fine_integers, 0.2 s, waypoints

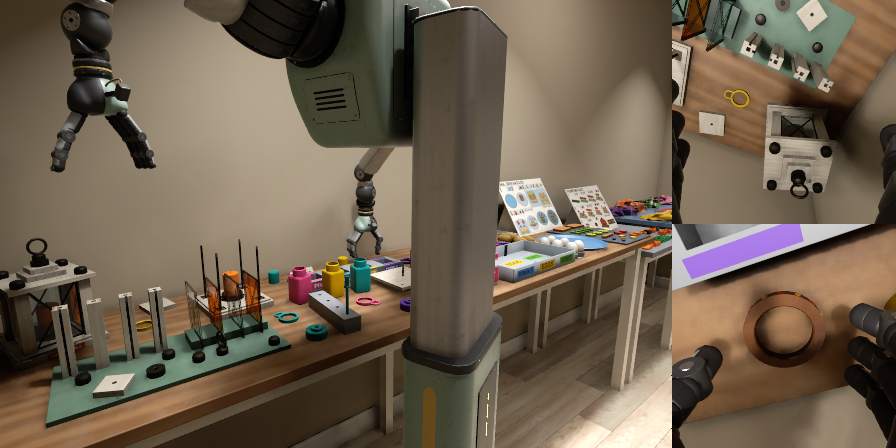R 437 -594 46, 0 1 -100, 55 84 1, 84, tips 0 -51 145, 23 50 146, 0 50 147, -23 50 146. L 452 301 421, -1 0 -100, 0 100 0, 126, tips 0 76 145, 23 -74 147, 0 -74 147, -23 -74 147. Base. Camera -315 624 426, 58 -79 -18, -81 -59 -2
43653,-59389,4587,-8979,-30086,-183,8418,0,-5149,14507,2303,4988,14640,0,5039,14679,-2303,4963,14645,45215,30092,42065,62,-31344,-37,12610,0,7574,14486,2303,-7408,14653,0,-7408,14653,-2303,-7408,14653,0,0,0

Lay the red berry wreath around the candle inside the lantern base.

43669,-59368,1707,-8984,-30098,-178,8495,0,-5152,14500,2303,5022,14638,0,5005,14681,-2303,4952,14642,45203,30101,42061,60,-31341,-11,12610,0,7574,14486,2303,-7408,14653,0,-7408,14653,-2303,-7408,14653,59,30,7
